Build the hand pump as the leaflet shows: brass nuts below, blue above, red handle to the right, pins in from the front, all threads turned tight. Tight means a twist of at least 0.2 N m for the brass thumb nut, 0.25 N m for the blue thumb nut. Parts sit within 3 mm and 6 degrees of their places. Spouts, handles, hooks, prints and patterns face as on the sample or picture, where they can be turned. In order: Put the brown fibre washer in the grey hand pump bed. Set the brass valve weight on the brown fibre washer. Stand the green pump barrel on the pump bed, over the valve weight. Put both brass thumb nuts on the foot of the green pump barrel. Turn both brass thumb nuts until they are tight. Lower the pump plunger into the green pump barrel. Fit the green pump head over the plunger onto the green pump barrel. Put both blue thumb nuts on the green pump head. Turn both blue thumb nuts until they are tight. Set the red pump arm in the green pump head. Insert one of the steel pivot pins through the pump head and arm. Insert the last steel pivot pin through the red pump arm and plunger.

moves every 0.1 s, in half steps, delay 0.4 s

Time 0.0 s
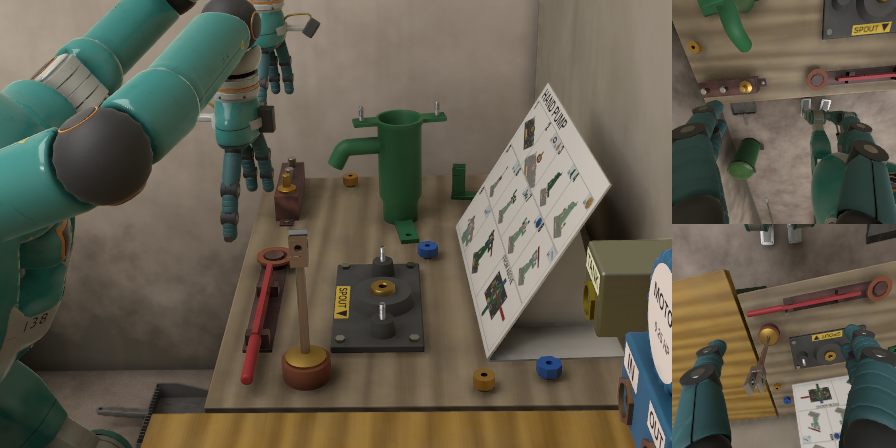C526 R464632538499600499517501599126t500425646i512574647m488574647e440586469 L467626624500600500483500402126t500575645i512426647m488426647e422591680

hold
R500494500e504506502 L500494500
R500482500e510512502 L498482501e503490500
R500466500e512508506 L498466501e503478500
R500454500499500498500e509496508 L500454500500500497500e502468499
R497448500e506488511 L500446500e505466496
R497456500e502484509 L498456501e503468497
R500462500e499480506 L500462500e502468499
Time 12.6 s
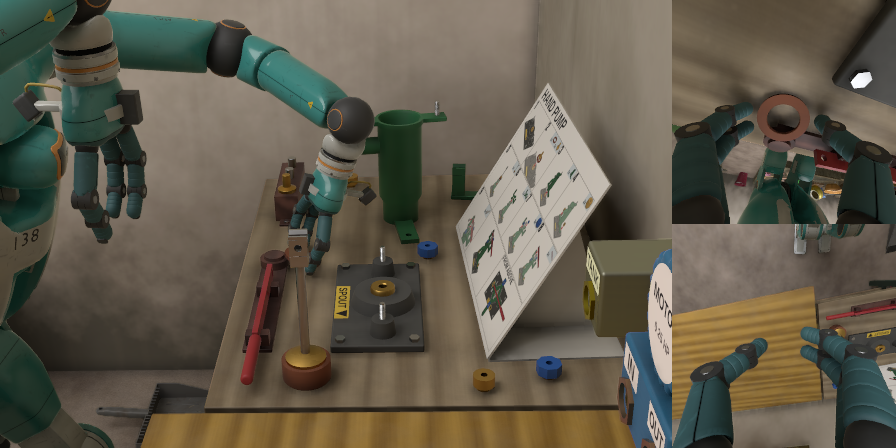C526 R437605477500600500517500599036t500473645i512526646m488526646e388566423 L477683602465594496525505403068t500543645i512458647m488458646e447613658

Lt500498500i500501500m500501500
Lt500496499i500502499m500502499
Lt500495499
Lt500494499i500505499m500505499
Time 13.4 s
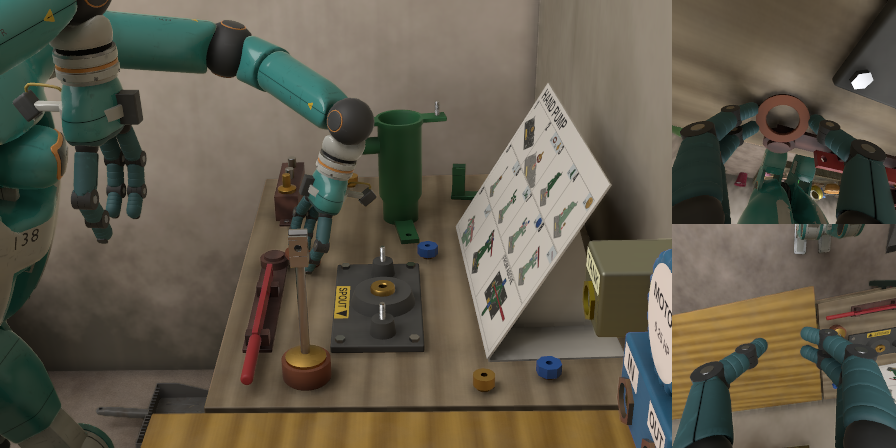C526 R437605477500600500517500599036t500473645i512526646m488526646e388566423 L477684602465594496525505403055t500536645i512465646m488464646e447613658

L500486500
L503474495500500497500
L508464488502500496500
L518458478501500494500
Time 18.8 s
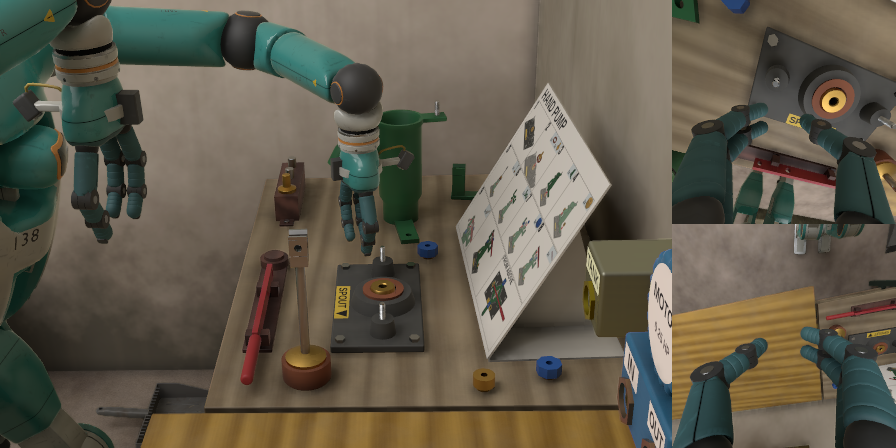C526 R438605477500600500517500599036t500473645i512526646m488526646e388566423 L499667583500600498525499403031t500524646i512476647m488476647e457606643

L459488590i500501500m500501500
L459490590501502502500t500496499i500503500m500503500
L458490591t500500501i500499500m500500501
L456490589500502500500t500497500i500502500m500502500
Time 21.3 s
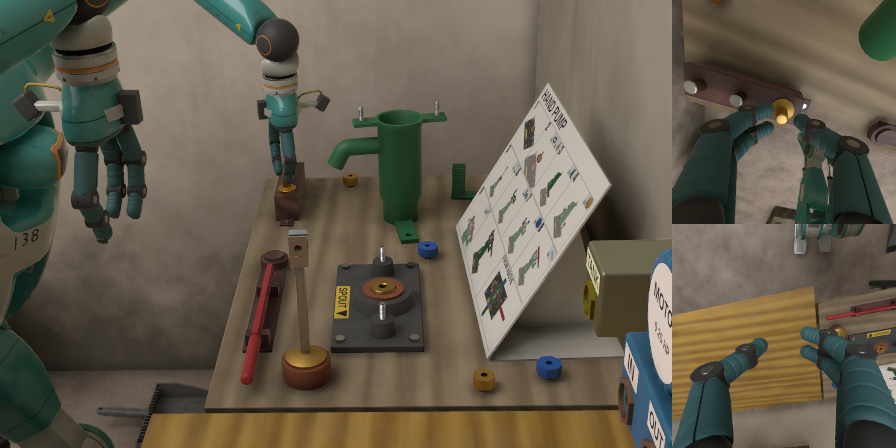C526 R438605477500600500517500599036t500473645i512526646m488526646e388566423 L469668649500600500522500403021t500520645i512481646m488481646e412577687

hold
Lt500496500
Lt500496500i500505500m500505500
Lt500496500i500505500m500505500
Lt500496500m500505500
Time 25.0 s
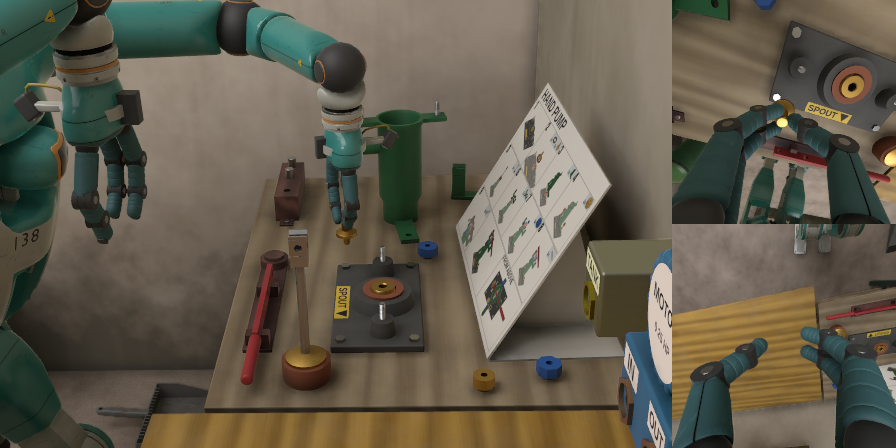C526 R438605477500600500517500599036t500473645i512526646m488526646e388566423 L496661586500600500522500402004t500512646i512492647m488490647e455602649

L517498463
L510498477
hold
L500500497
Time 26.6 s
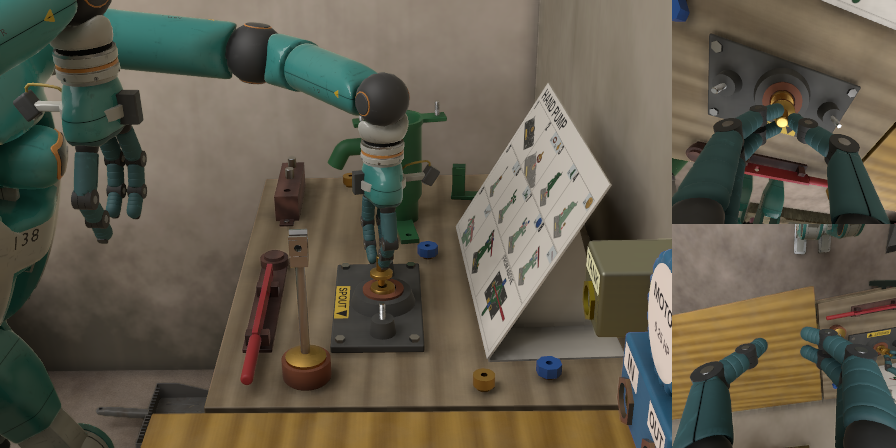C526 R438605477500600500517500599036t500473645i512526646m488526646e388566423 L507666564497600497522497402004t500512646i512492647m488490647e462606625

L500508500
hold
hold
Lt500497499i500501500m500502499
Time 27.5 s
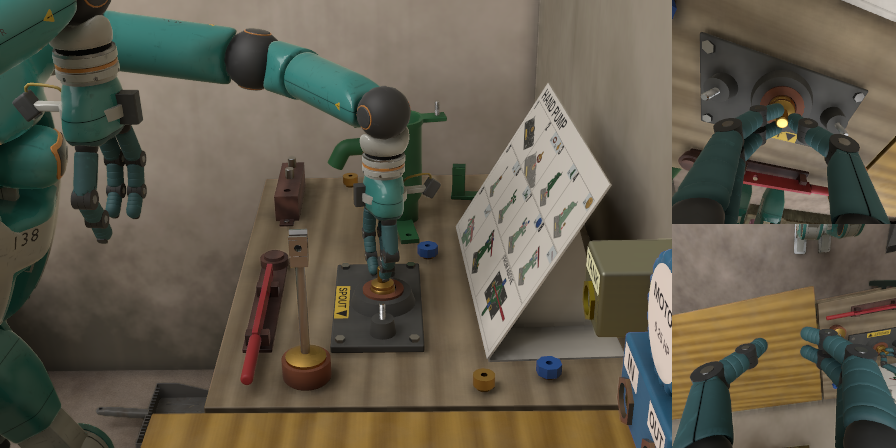C526 R437605477500600500517500599036t500473645i512526646m488526646e388566423 L508671564497600496522497402004t500512645i512492647m488490647e461608624

Lt500503500i500493500m500494500
hold
Lm500499500
hold
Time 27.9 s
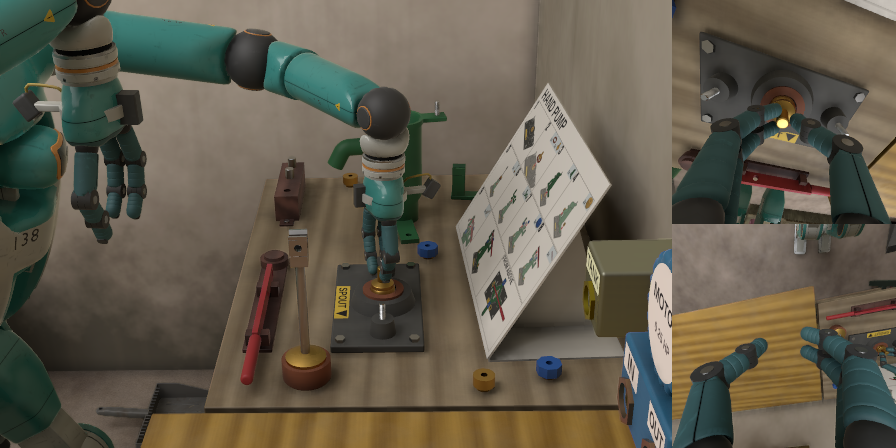C526 R437605477500600500517500599036t500473645i512526646m488526646e388566423 L508671564497600497522497402011t500516646i512488647m488487647e461608624

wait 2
L500494500
L500484500
L500468500
L501452502t500504500i500497500m500497500
L501432502t500510500i500490500m500491500
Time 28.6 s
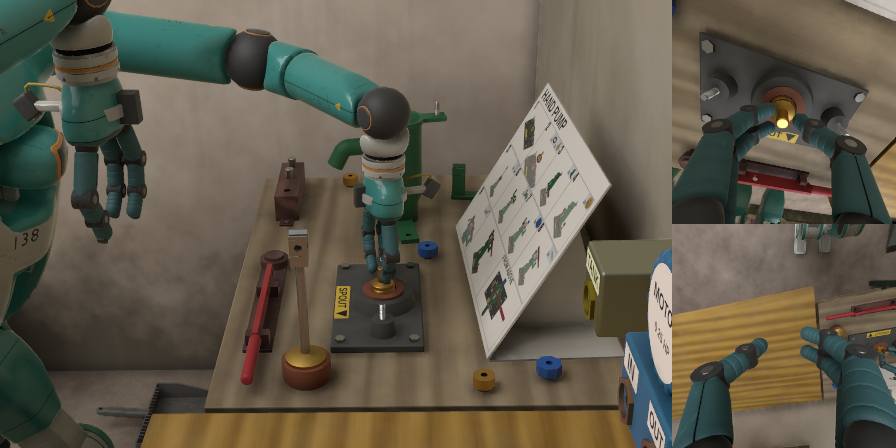C526 R437605477500600500517500599036t500473645i512526646m488526646e388566423 L508671564497600497522497402019t500518646i512483647m488482647e461608624

L501418502i500491500
L500410500500500503500
L500408500
L500416500
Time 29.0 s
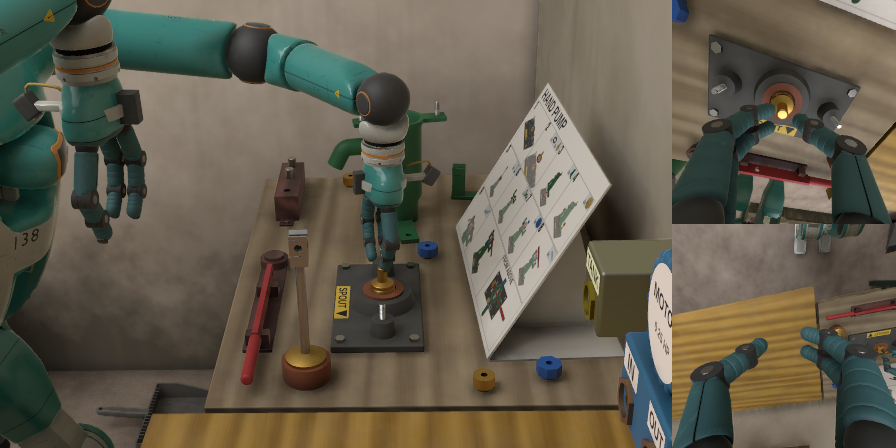C526 R437605477500600500517500599036t500473645i512526646m488526646e388566423 L508664564497600497522497402020t500519646i512482647m488482647e462605625

L500430500500500500500
L500452500
L499470498
L500488500
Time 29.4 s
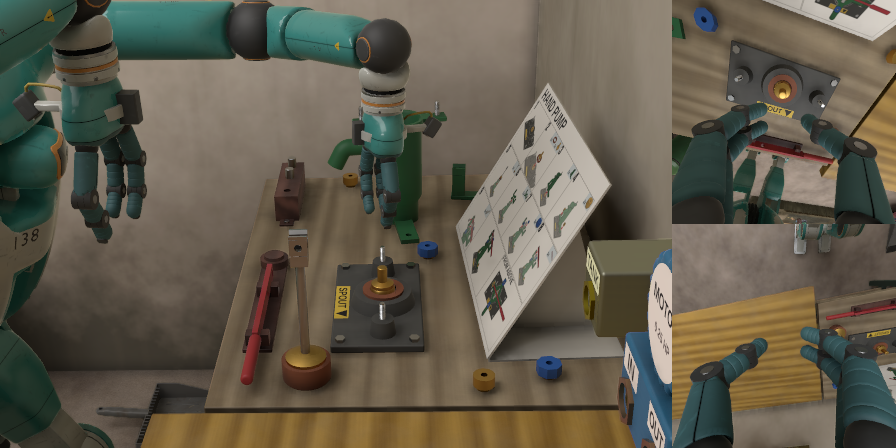C526 R437605477500600500517500599036t500473645i512526646m488526646e388566423 L508645564497600496522497402037t500528646i512474647m488474647e463596625

hold
hold
hold
B503501501
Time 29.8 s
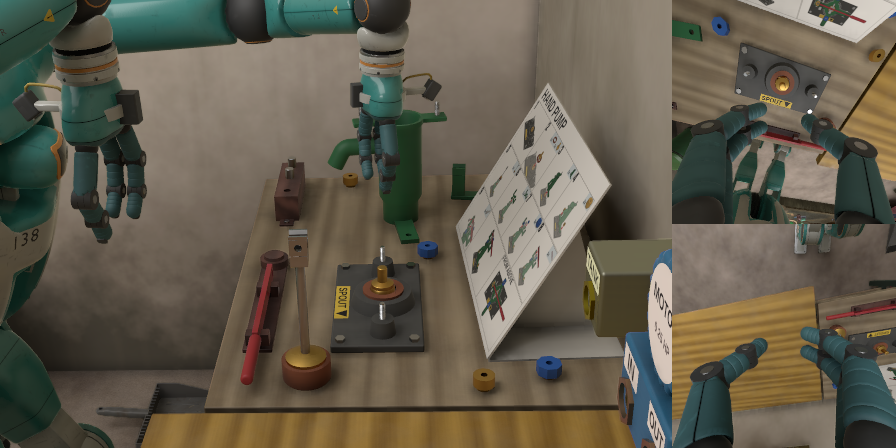C526 R437605477500600500517500599036t500473645i512526646m488526646e388566423 L508634564497600496522497402038t500528646i512473647m488474647e463590624

B512506504
B524512509
B536518513
B545522516
B551526519
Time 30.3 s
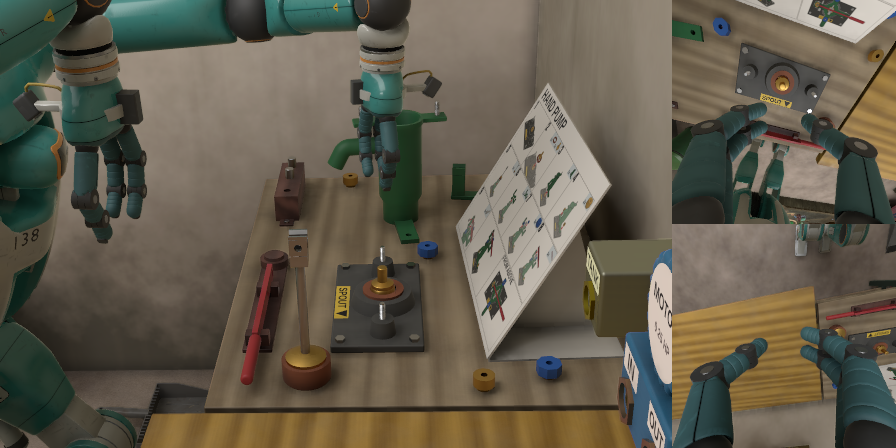C526 R438605477500600500517500599036t500473645i512526646m488526646e389566423 L508633565497600496522497402038t500528646i512473647m488474647e464590624

L500500500 B554527520
B554527520
B550525518
B544522516
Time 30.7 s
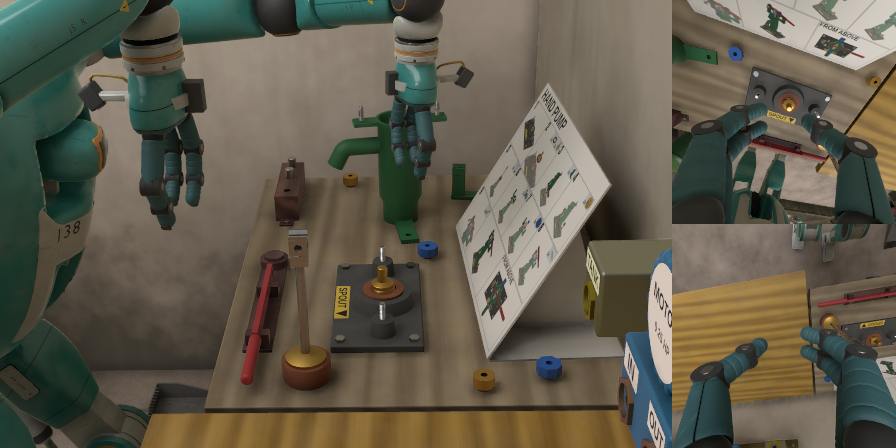C526 R456605484500600500514500599036t500473645i512526646m488526646e408566429 L523633575497600496525497403038t500528646i512473647m488474647e476590632

B535518513
B523512509
B511505504
hold
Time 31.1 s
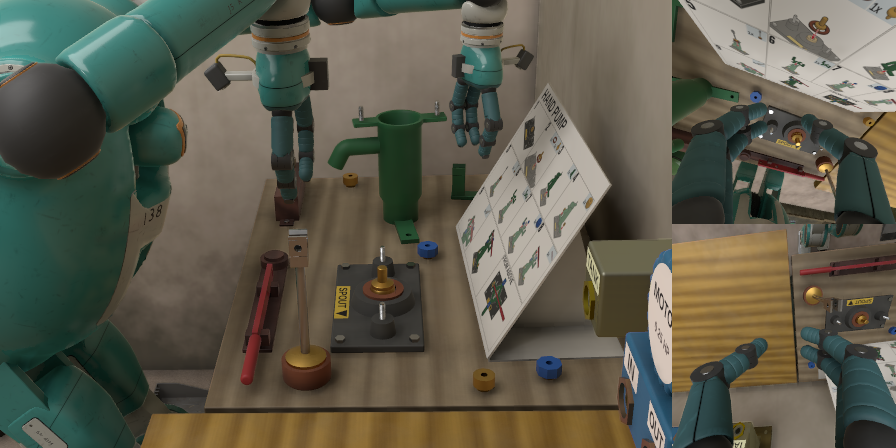C526 R486605498500600500508500600036t500473645i512526646m488526646e441566440 L547634593497600496531497405038t500528646i512473647m488474647e497590647

hold
hold
hold
hold
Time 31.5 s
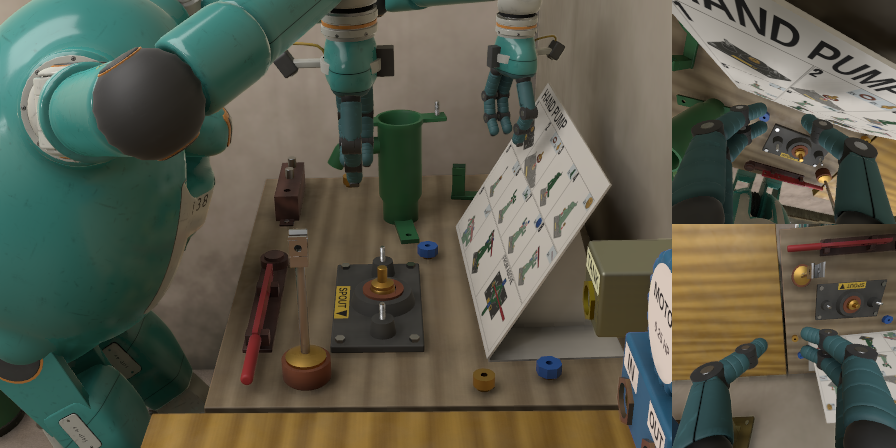C526 R500605506500600500505500600036t500473645i512526646m488526646e457566447 L558634602497600496534497406038t500528646i512473647m488474647e506590655

hold
hold
L492496506500502500500t500505500i500495500m500495500
L483492517t500513500i500486500m500486500
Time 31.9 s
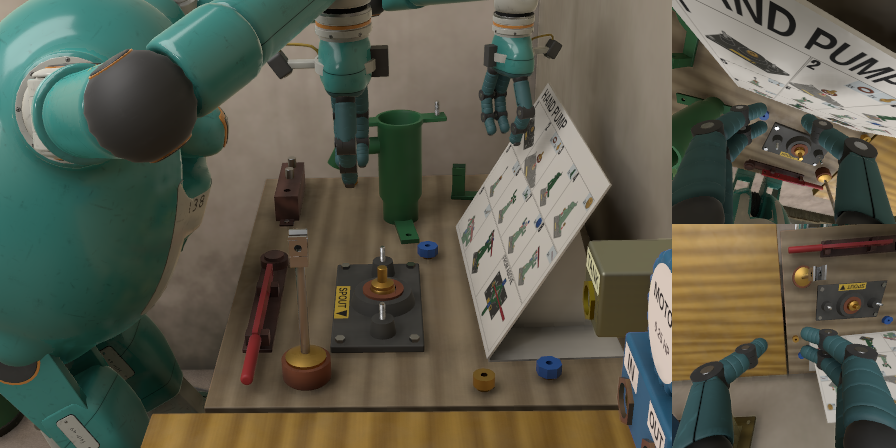C526 R498605505500600500505500600036t500473645i512526646m488526646e456566446 L557633601497600496534497406038t500528646i512473647m488474647e506590655

L470486529502504499500t500521500i500479500m500478500
L457478542502508499500t500525500i500475500m500474500e477476560
L445474552502510499500m500481499e468470572
L437470559502510499500i500489499e460478578
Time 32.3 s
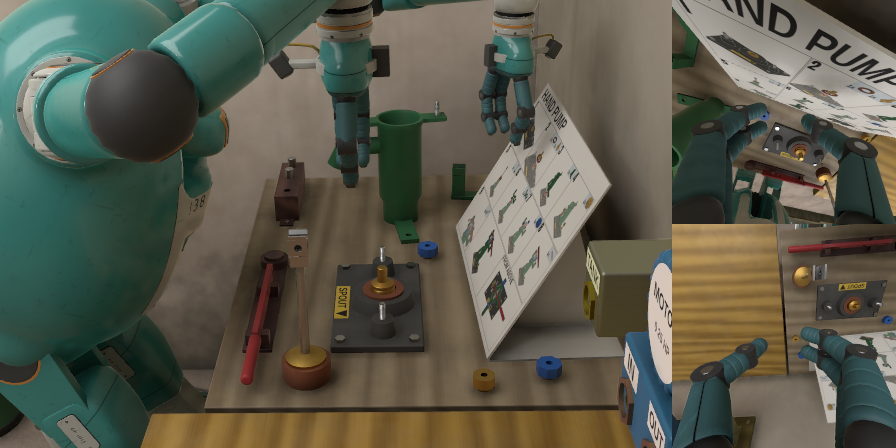C526 R499605505500600500505500600036t500473645i512526646m488526646e456566446 L557633602497600496533497406039t500529646i512473647m488473647e506590656

L434478561501512502500e458484572
L434484561501512502500e454490570
L435494560502510499500e447494571
L437506562503510500500e443496569
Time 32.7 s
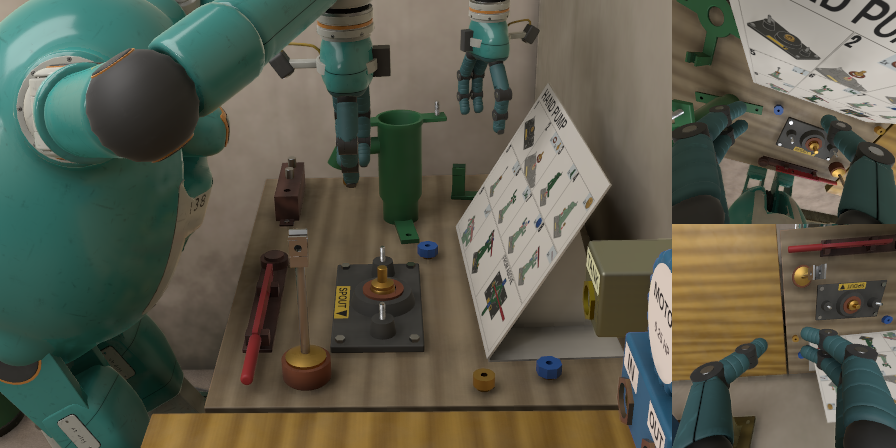C526 R499605505500600500505500600036t500473645i512526646m488526646e456565446 L548629611499600497528498404089t500554646i512448647m488448648e501586668

L438508560503512500500
L440514556501510502500
L446514548500508500500
L456512541502508499500
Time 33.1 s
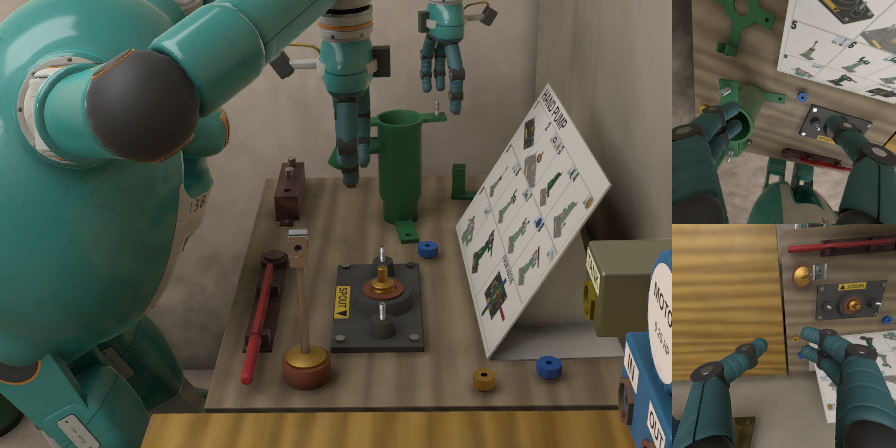C526 R499605505500600500505500600036t500473645i512526646m488526646e456566446 L533626624499600498520499402096t500557646i512444647m488444647e490583684

L470508529
L483506517501502502500
hold
L498500501
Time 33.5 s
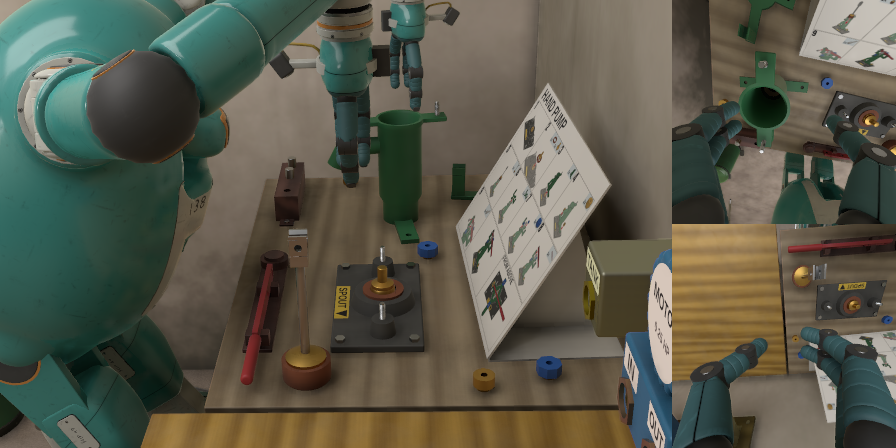C526 R499605506500600500505500600036t500473645i512526646m488526646e456566446 L520628637500600499513499401097t500557646i512444646m488444647e477581697

hold
hold
L501508504
L502520506
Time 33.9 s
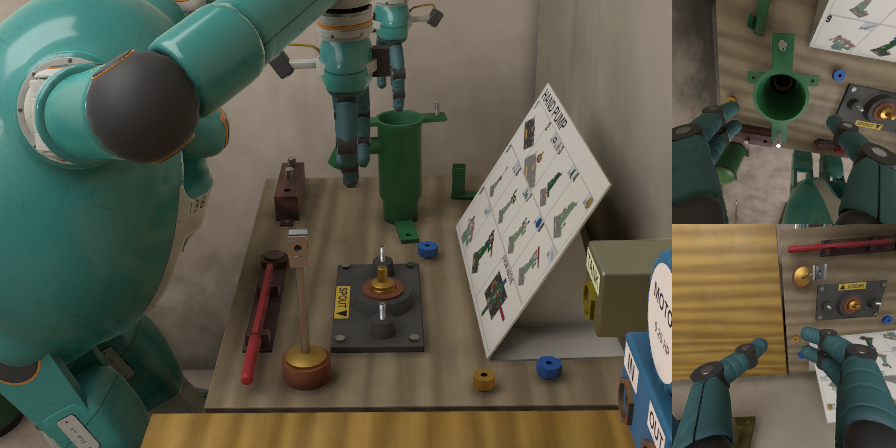C526 R499605505500600500505500600036t500473645i512526646m488526646e456566446 L516629641500600500510500401097t500557646i512444646m488444647e471580701

L502536506
L501548504
L501550502
L500546500
L500534500
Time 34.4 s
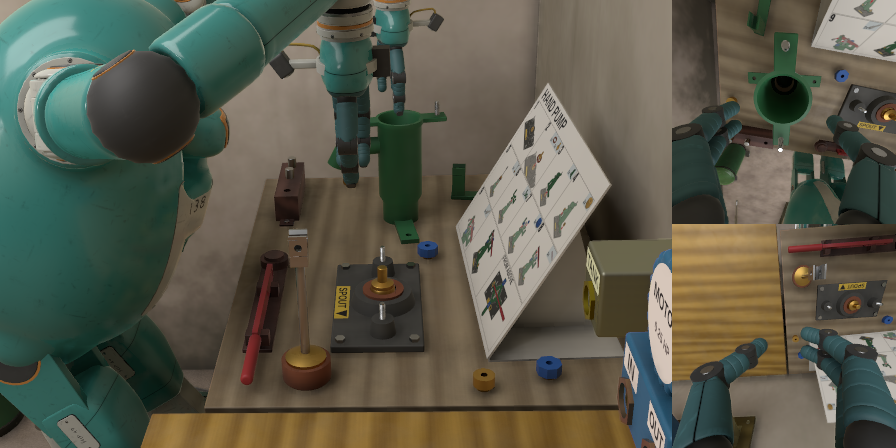C526 R499605505500600500505500600036t500473645i512526646m488526646e456566446 L516632642500600500510500401097t500557646i512444646m488444647e471581701

L500520500
L500508500
hold
hold
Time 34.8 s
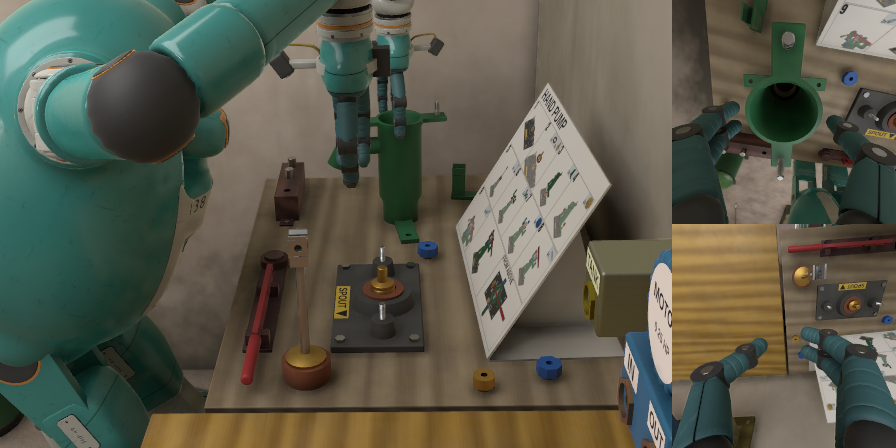C526 R499605505500600500505500600036t500473645i512526646m488526646e456566446 L516642642500600500510500401097t500557646i512444646m488444647e471584702

Lt500495500i500504500m500504500
Lt500494500i500505500m500505500
Li500505500m500505500
Li500505500m500505500
Li500505500m500505500
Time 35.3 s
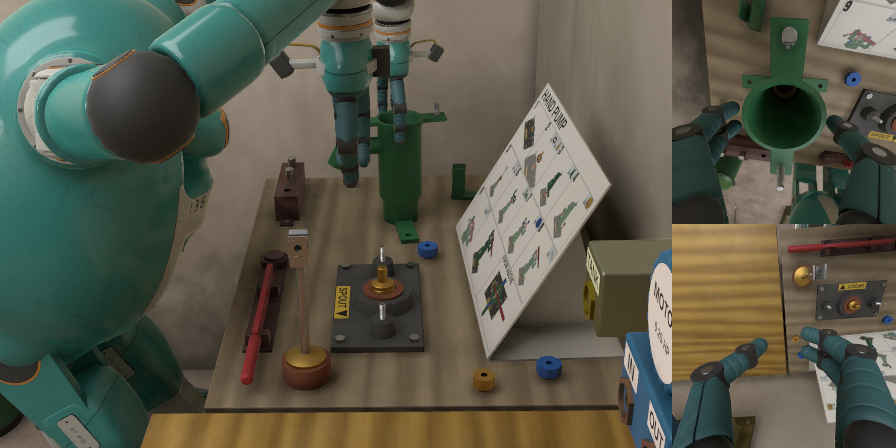C526 R499605505500600500505500600036t500473645i512526646m488526646e456566446 L516644642500600500510500401096t500557646i512444646m488444647e471585702

Li500505500m500505500
Lt500498500i500505500m500505500
Lt500497500i500505500m500505500
Lt500496500i500505500m500505500
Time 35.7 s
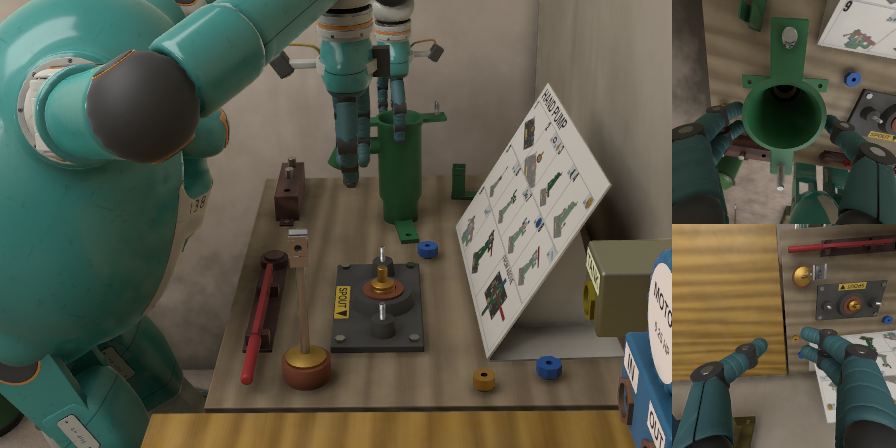C526 R499605505500600500505500600036t500473645i512526646m488526646e456566446 L516644642500600500510500401085t500552646i512450646m488449647e471585702

Lt500496500i500501500m500505500
Lt500496500m500505500
Lt500497500m500505500
Lt500497500m500505500
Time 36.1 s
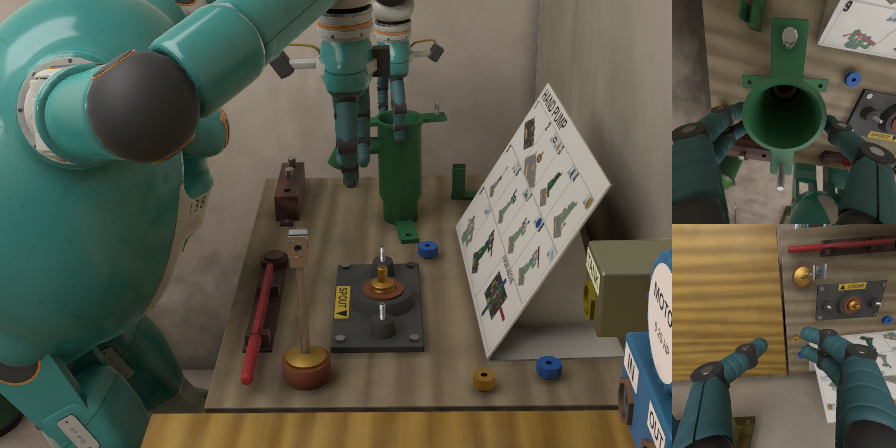C526 R499605505500600500505500600036t500473645i512526646m488526646e456566446 L516644642500600500510500401078t500550646i512454646m488455647e471585702

Lt500501500m500501500
Lt500487499i500512500m500510499
Lt500473495i500522497m500521496
Lt500463491i500530495m500529494
hold
Lt500462489i500532494m500530493
hold
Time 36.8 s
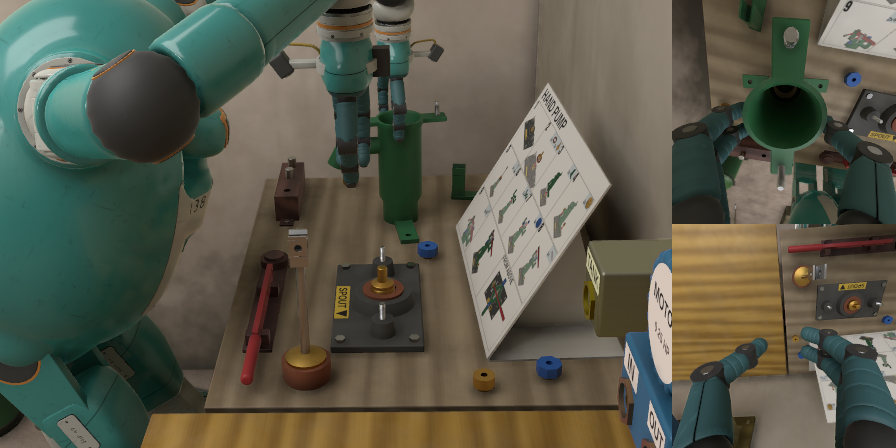C526 R499605506500600500505500600036t500473645i512526646m488526646e456566446 L516644642500600500510500401071t500545646i512455646m488460647e471585702

hold
L500492500
L500484497
L498466488499502498500
L496450475
L493432457500502500500
L491426438500504500500e543486468
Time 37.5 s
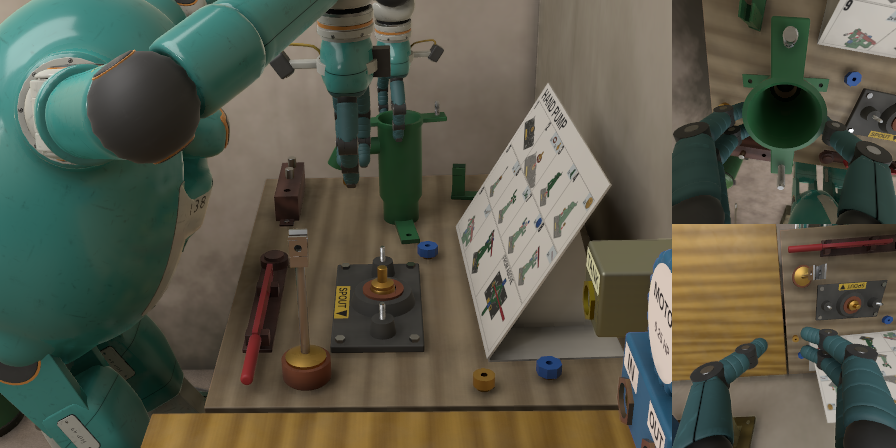C526 R499605505500600500505500600036t500473645i512526646m488526646e456566446 L516644642499600501510501401067t500543645i512457646m488462646e471585702

L490428424e553484457
L485434417498504501500e558486448
L485434414498504501500e561482438
L485436414500506500500e554466436
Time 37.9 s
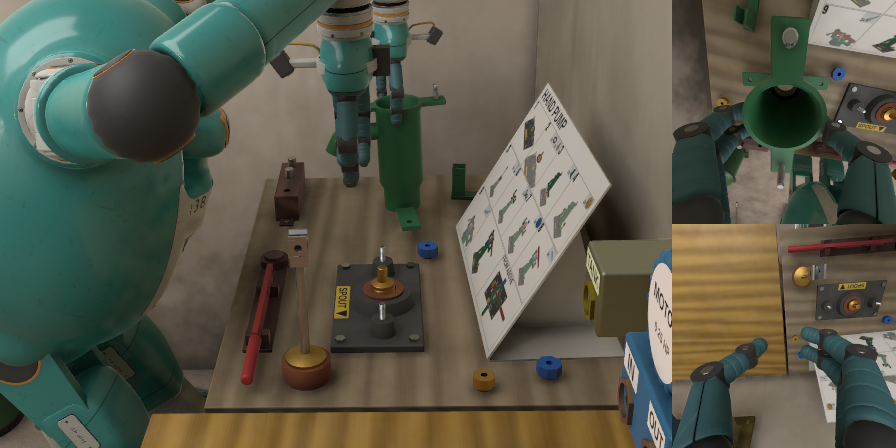C526 R499605506500600500505500600036t500473645i512526646m488526646e456566446 L515633635500600500509500400067t500543645i512457646m488462647e474584699

L485446412e548458433
L484458407500504500500e542452430
L483478403498506501500e539460425
L483494403e538476420
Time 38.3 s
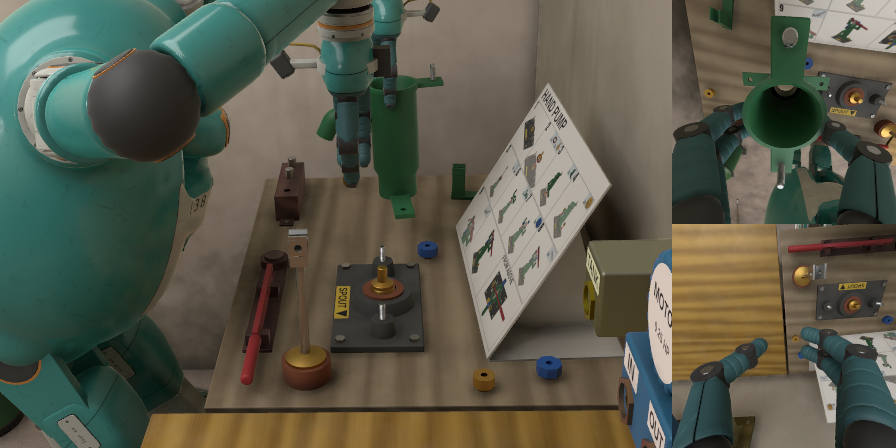C526 R499605506500600500505500600036t500473645i512526646m488526646e456566446 L512620617500600500505500400067t500543645i512457647m488462647e486580688

L483510403499504498500e539494417
L485516404499506498500e535500416
L484520407e529504418
L485516414499504498500e521504421
